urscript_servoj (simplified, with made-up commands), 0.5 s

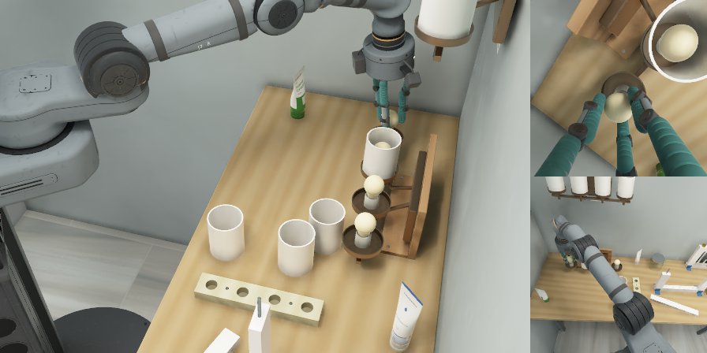R joints 10 -11 74 34 -24 76 -153, 772 -33 127, 13 -4 -99, -71 -70 -7, 37. Torso joints 804. Camera 120 -940 1010, 26 67 -70, 93 -37 0
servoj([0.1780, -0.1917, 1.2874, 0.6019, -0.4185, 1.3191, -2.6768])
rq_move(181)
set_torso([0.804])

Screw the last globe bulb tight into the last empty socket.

servoj([0.1329, -0.1328, 1.2659, 0.6504, -0.4053, 1.2818, -1.7499])
rq_move(187)
